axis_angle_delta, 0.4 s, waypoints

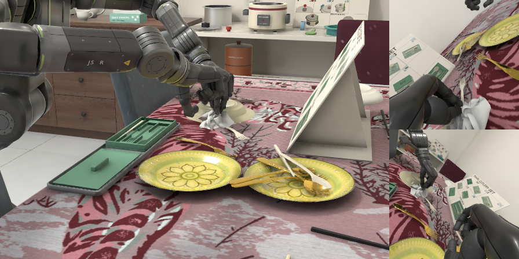R 461 -254 888, 21 27 -94, 58 74 34, 9, tips 18 30 106, 18 64 108, 7 44 74, -10 41 66, -22 39 60. L 499 50 799, 17 -21 -96, -63 73 -27, 0, tips 16 -42 125, 24 -51 126, 6 -41 123, -10 -43 56, -22 -42 51. Base. Camera 479 -1302 1197, -3 95 -32, 100 3 -1

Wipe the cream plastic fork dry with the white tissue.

right position: 0.0 0.0 0.0; gripper: 0.8; thumb: 0.0 0.0 -0.1; index: 0.0 0.0 0.0; middle: 0.0 0.0 -0.1; ring: 0.0 0.0 0.0; little: 0.0 0.0 0.0
left position: 2.1 -2.5 -1.7; rotation: -0.31 -0.81 0.50 0.2; thumb: 0.1 -1.9 -0.8; index: -0.3 1.1 -0.4; middle: -0.1 0.3 -0.2; ring: 0.0 0.0 0.0; little: 0.0 0.0 0.0
base: 0.0 0.0 0.0
